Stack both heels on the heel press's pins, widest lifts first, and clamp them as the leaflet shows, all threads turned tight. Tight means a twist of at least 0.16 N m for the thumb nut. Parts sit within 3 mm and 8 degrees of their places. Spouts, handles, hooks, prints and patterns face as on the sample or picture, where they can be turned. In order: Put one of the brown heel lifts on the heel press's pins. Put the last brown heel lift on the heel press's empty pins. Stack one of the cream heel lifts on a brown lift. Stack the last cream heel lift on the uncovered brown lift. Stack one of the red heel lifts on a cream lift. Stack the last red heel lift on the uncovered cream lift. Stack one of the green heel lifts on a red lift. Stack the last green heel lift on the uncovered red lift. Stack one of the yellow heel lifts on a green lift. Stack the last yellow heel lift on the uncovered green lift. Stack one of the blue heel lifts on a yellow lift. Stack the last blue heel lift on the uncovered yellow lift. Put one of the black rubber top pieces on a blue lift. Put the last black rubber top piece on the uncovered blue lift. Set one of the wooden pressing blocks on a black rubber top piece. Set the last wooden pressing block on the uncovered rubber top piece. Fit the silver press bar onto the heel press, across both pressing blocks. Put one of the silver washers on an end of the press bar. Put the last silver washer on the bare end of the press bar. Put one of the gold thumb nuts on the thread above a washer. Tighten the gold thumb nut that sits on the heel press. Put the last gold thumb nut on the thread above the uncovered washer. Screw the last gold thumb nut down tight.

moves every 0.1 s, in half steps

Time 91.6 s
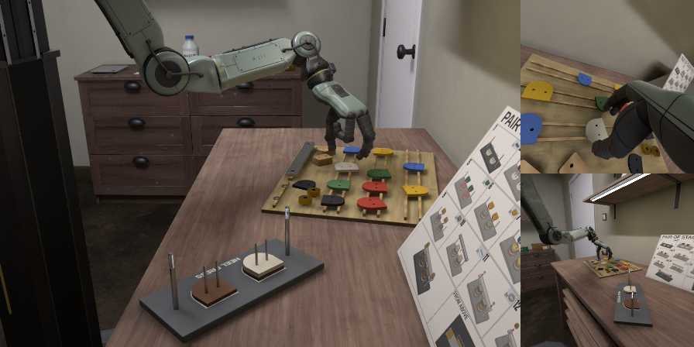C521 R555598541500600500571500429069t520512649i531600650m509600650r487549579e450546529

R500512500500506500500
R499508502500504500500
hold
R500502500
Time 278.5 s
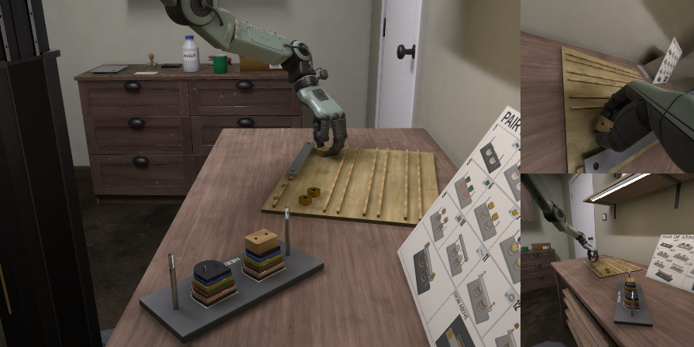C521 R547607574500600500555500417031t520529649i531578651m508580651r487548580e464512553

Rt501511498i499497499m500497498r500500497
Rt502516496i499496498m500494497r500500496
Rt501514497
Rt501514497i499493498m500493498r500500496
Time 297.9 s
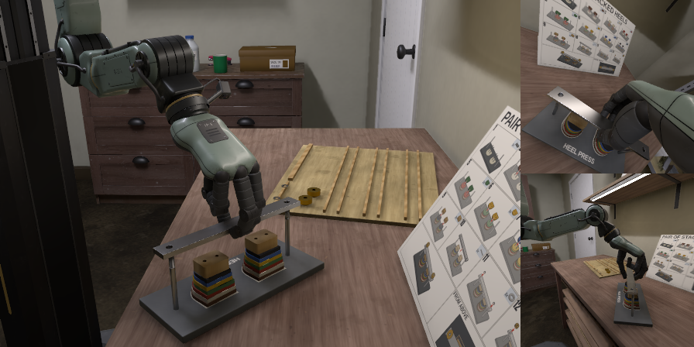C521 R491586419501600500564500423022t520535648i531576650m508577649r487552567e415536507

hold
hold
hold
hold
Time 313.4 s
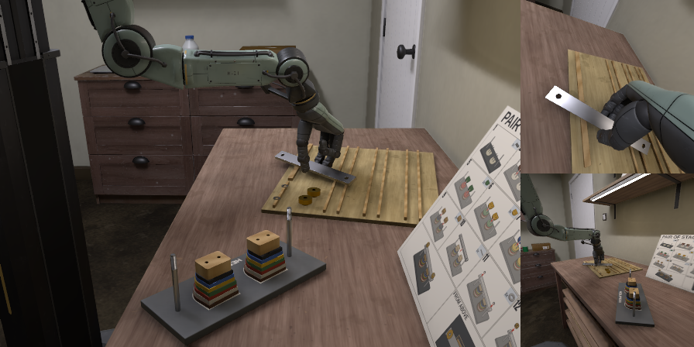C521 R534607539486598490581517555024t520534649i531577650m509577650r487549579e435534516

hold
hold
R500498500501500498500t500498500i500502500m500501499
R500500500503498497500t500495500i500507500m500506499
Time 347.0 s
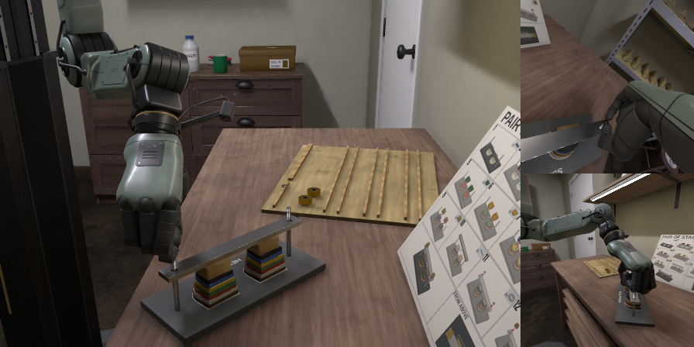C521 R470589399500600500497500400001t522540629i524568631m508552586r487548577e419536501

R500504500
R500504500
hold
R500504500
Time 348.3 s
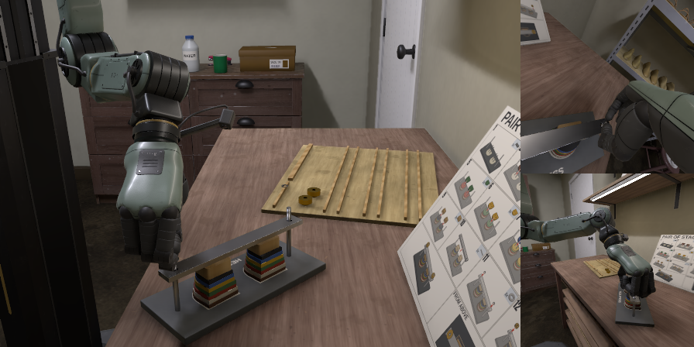C521 R470592399500600500497500400001t522540629i524568631m508552586r487548577e419536501

R500510500
R500510500
R500510500
R500506500
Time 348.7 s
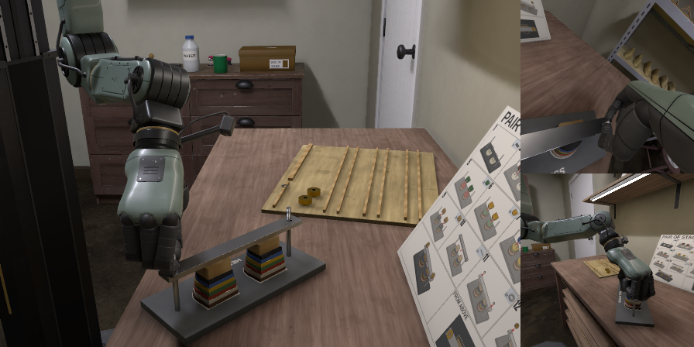C521 R470594399500600500497500400001t522540629i524568631m508552586r487548577e419536501

hold
hold
Rt500501500i500499500
Rt500501500i500500501
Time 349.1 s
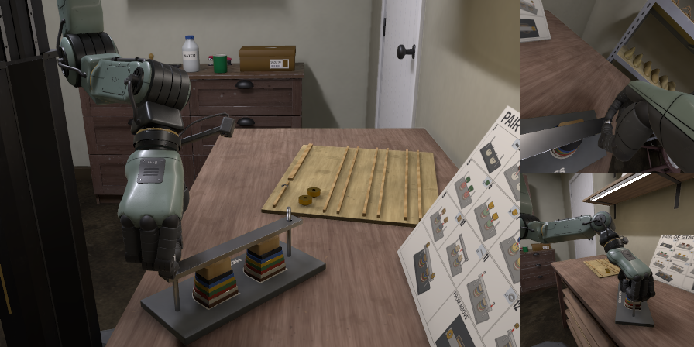C521 R470595399500600500497500400001t522540629i524568631m508552586r487548577e419536501

Rt500499500i500501500
hold
Rt500498500i500502499
Rt500496500i499506500m500500501r500500501
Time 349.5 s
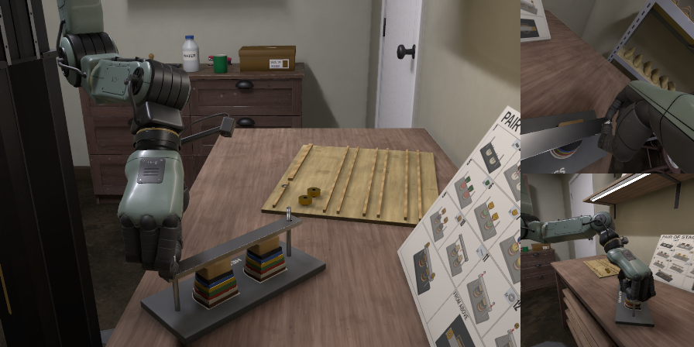C521 R470595399500600500497500400002t522539629i524569631m508552586r487548577e419536501

Rt501493500i499509500m500500502r500500502
Rt501493501i499509500m500500503
Rt500497500r500500502
hold
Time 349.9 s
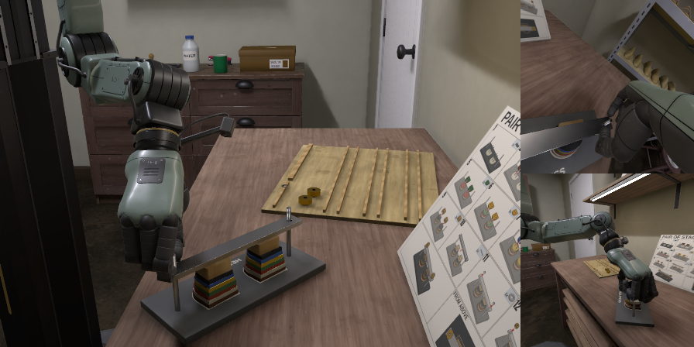C521 R470595399500600500497500400014t522533629i523579631m508552589r487548579e419536501

R500494500
R500480500
R503472505500496500500
R505474512500490500500
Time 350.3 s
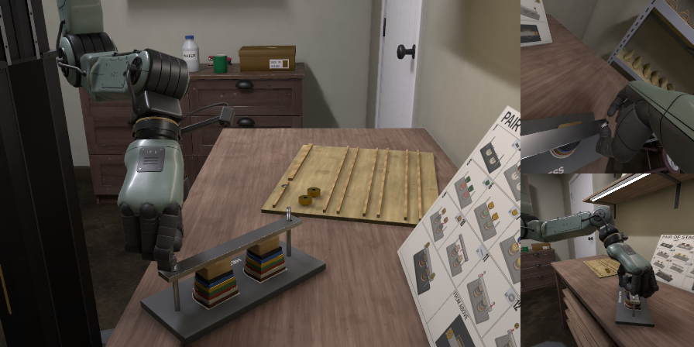C521 R471590400500600500499500400013t522533629i523579631m508552589r487548580e418536501

R509480524500484500500
R512482532500478500500
R515486540502472501500
R519492546500466500500
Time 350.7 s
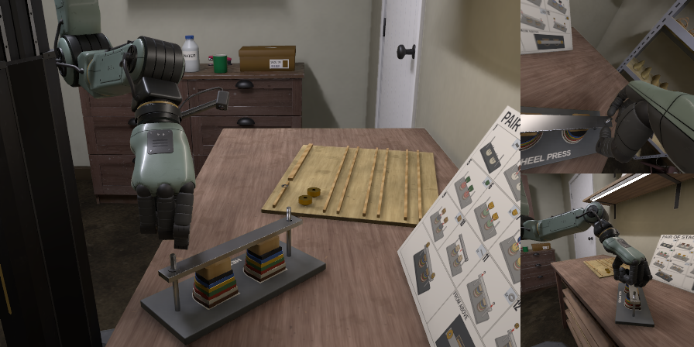C521 R474586408500600500518500402013t522533629i523579631m508552589r487548580e415536506

R520496550501464498500
R522496551501464498500
R522498551500462500500
R521500552500462500500
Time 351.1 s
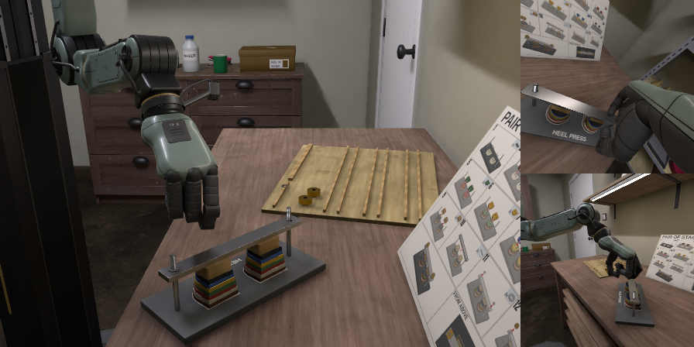C521 R478586419499600499545500411013t522533629i523579631m508552589r487548580e411537513

R520500550501464498500
R522502551501464498500
R522502551501462498500
R519504551503462500500
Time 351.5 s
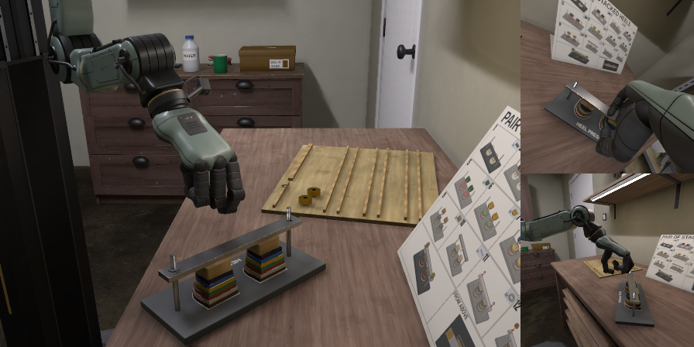C521 R483586431500600499569500428013t522533629i523579631m508552589r487548580e407537518

R519504551503462500500
R522504551501464498500
R522506551501464498500
R521506552500462500500
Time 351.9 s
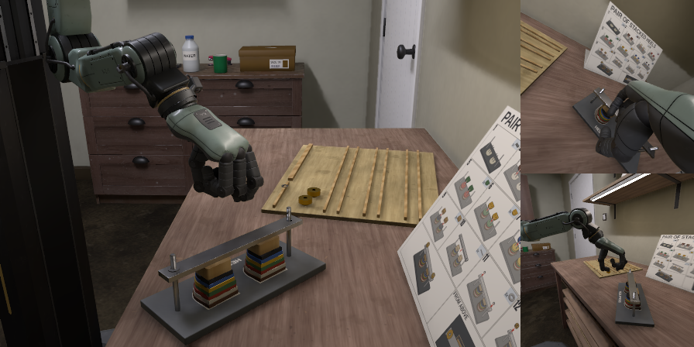C521 R487587442500600499587500450013t522533629i523579631m508552589r487548580e405537520

R520504550500462500500
R520504550503464500500
R522504551503464500500
R522504551503462500500
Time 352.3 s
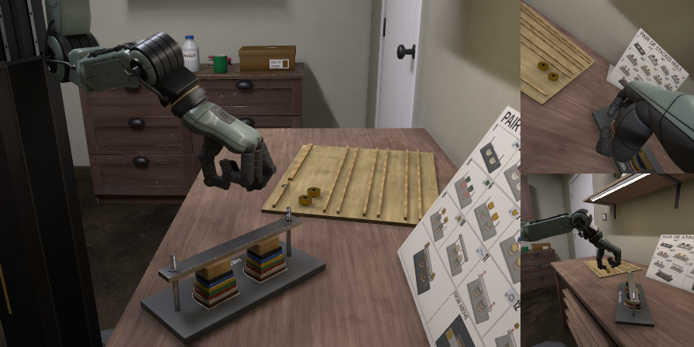C521 R492588454500600499597500477013t522533629i523579631m508552589r487548580e404536520

R521504552503462500500
R522504551501464498500
R522504551500464500500
R520504550500462500500
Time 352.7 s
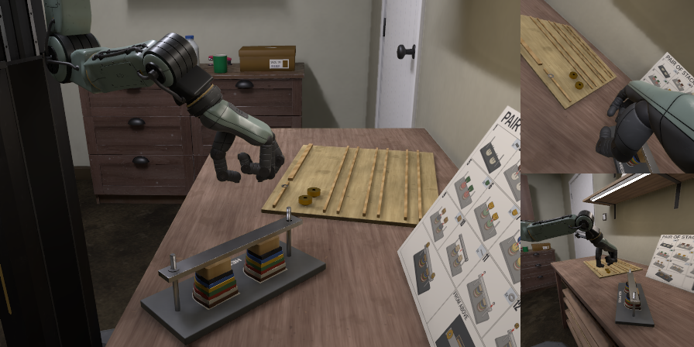C521 R497589466500600499600500506013t522533629i523579631m508552589r487548580e405537519

R520504550503462500500
R522504551503462500500
R522504551503464500500
R522504551502464501500
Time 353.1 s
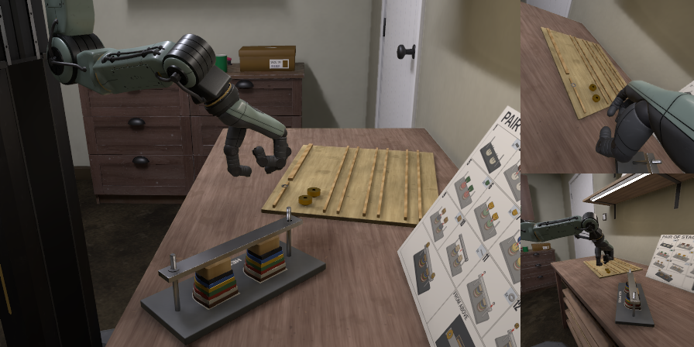C521 R501590477500600500594500535013t522533629i523579631m508552589r487548580e407537516

R521504552500462500500
R519504551501462498500
R520504550503464500500
R520506550502464501500
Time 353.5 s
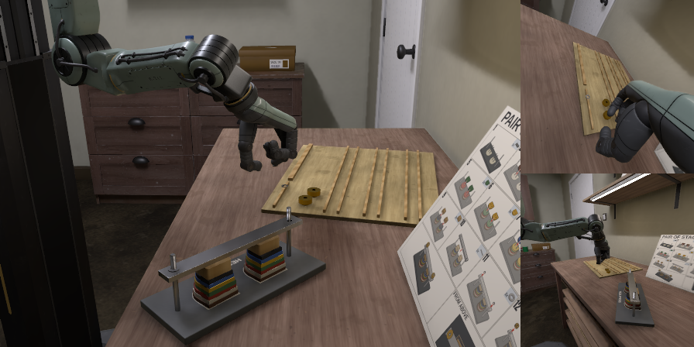C521 R506591489500600499580501560013t522533629i523579631m508552589r487548580e412537513

R522508551502464501500
R522510551501464498500
R522510551501462498500
R519512551503462500500
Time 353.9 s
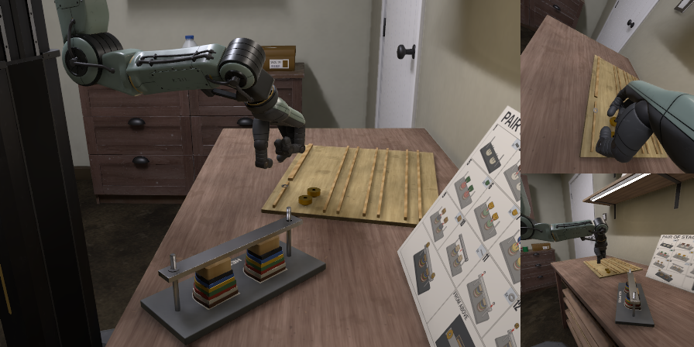C521 R510593499500600499561501579013t522533629i523579631m508552589r487548580e418536510

R522516548503464500500
R522520548500466500500
R517524544500468500500
R515530537501474498500
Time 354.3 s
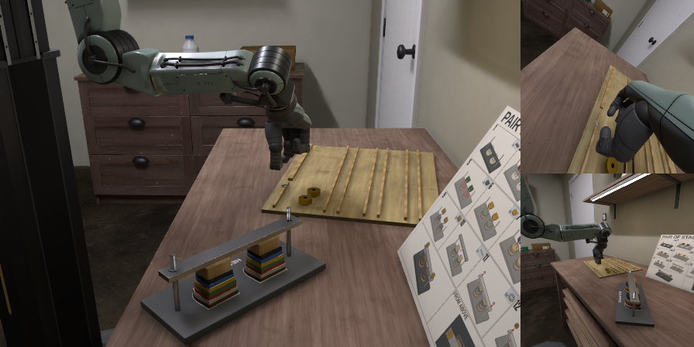C521 R515598511500600499536501593013t522533629i523579631m508552589r487548580e427535508

R510530525501482498500
R505524512500490500500
R502516504
R500510503
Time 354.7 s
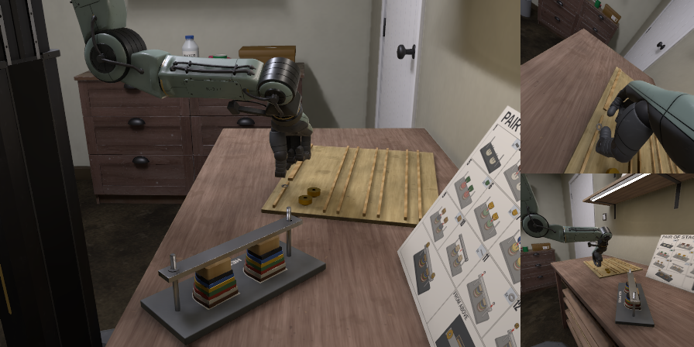C521 R516603514500600499529501596013t522533629i523579631m508552589r487548580e430535508

hold
R500502500
hold
hold
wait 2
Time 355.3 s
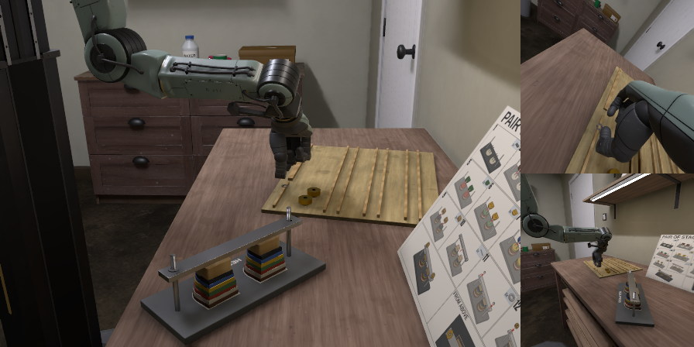C521 R516604514500600500530500596013t522533629i523579631m508552589r487548580e430535508

R500508503500498500500
R502516504
R502522501
R500524500
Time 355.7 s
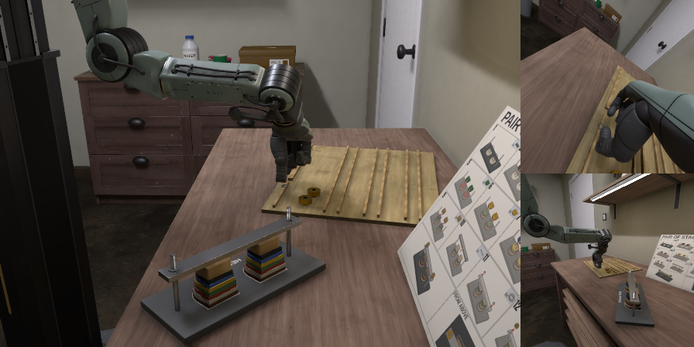C521 R516607514500600500529500596013t522533629i523579631m508552589r487548580e431534508

R500522500
R500518500
R500514500
R500510500
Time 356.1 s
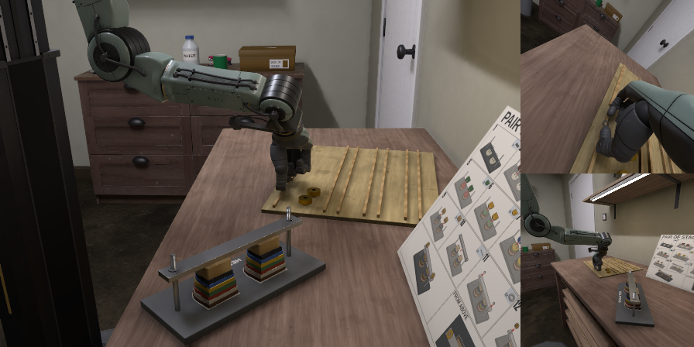C521 R516611514500600500529500596013t522533629i523579631m508552589r487548580e432534507

R500504500
hold
hold
Rt500504500i500497501
R500500500t500505500i500495501
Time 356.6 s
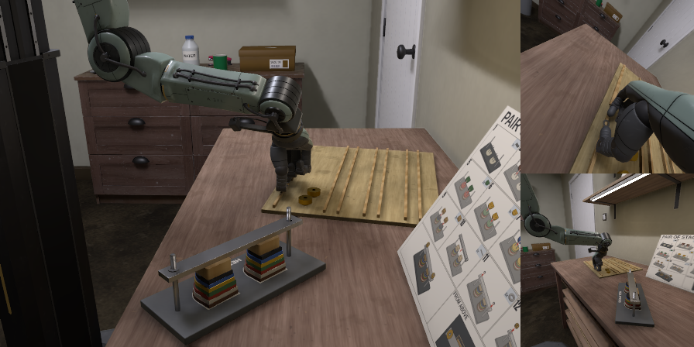C521 R516611514500600500529500596011t522535629i523578630m508552589r487548580e432534507

hold
Ri500495500
Rt500501500i501495500
Rt500501500i501495500
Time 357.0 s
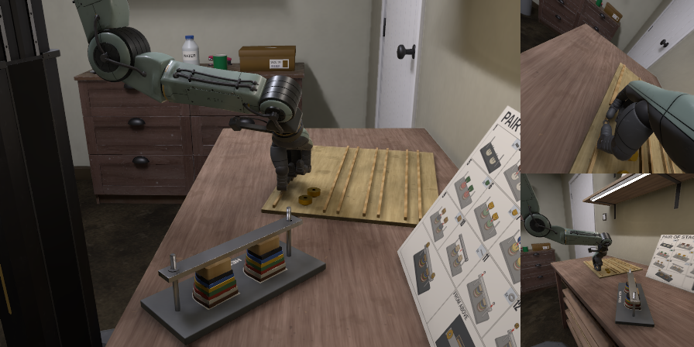C521 R516611514500600500529500596004t522538629i524571631m508552589r487548580e432534507

Rt500502500i500495500
Rt500503500i500495500
Rt500504500i500495500
Rt500501499i500499499
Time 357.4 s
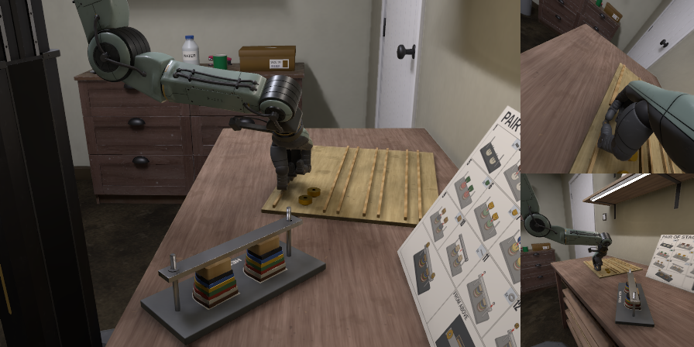C521 R516611514500600500529500596001t522539630i524568632m508552589r487548580e432534507

Rm499500499r500500499
Rm500500498r500500498
hold
Ri500499500m500500498r500500498
hold
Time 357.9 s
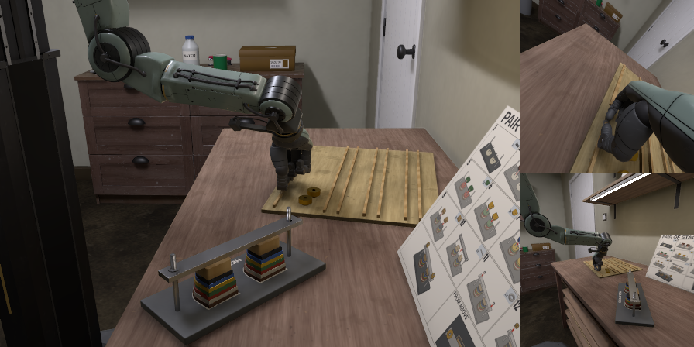C521 R516611514500600500529500596002t522539629i524568630m508552587r487548577e432534507

hold
R500494500
R500486500
R500482500
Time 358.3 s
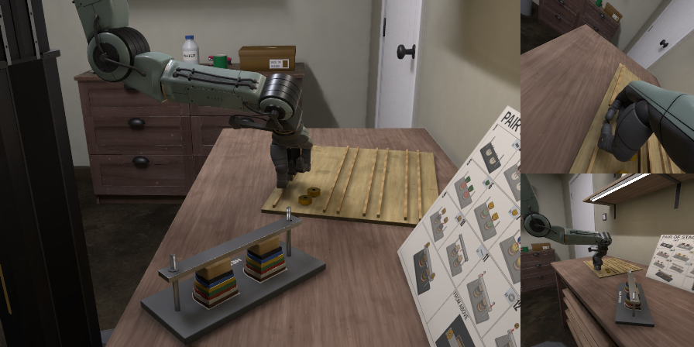C521 R516610514500600500529500596002t522539629i524568631m508552586r487548577e432534507

R498482499
R500482494502504501500
R499480489502508501500
R500476479500512500500
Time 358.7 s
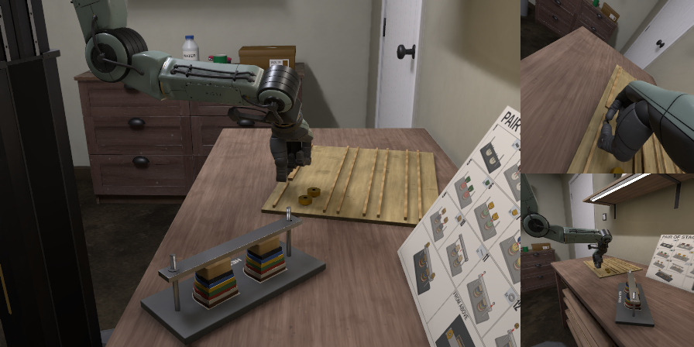C521 R516606513500600500532500595002t522539629i524568631m508552586r487548577e431535507

R501472466500518500500
R498472453500526500500
R498472445500530500500
R497474439500534500500
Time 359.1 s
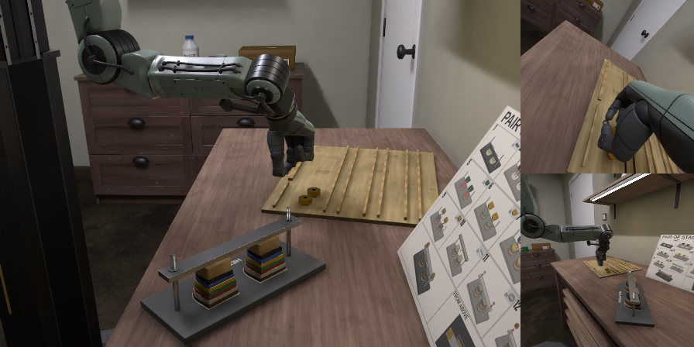C521 R516599503500600500549500587002t522539629i524568631m508552586r487548577e427535507

R499476438500536500500
R499478438499534502500
R499480438497534500500
R499482438498536499500
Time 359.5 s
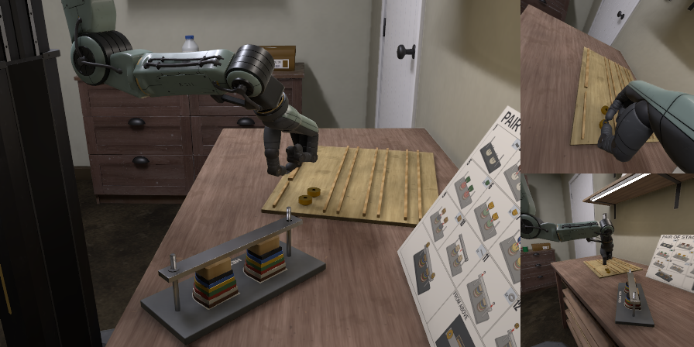C521 R516594489500600500571500571002t522539629i524568631m508552586r487548577e423536506

R497482436500536500500
R497482436499534502500
R499484438499534502500
R500484436498536499500
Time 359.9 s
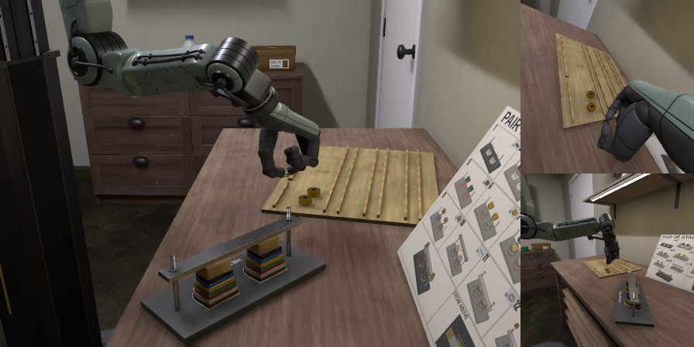C521 R515590475500600501587500549002t522539629i524568631m508552586r487548577e422536505

R500482436498536499500
R499484438499536502500
R499486438499536502500
R497486436497534500500
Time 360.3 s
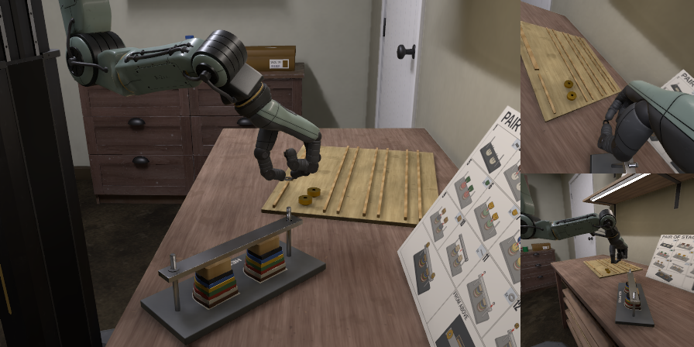C521 R515587460500600501597500522002t522539629i524568631m508552586r487548577e422536504

R499486438497534500500
R499488438498536499500
R497492439500536500500
R497494439499534502500
